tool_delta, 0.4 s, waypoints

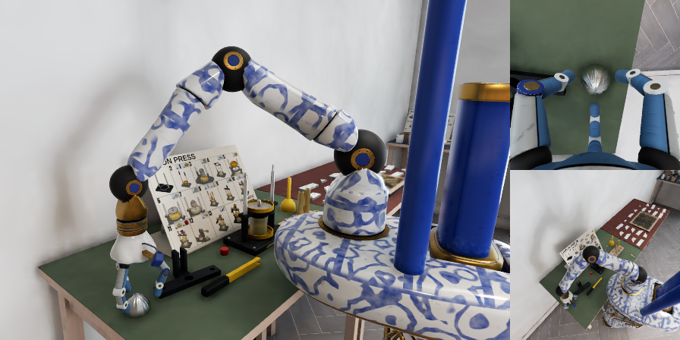R -249 452 661, 0 100 -1, -95 0 -32, 68, tips 0 -42 146, 37 21 147, -36 21 147. Base. Camera 493, 1 24 97, 100 -2 0

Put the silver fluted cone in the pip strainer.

R500500525500500500485t500508500i494497500m508495500 B500500500
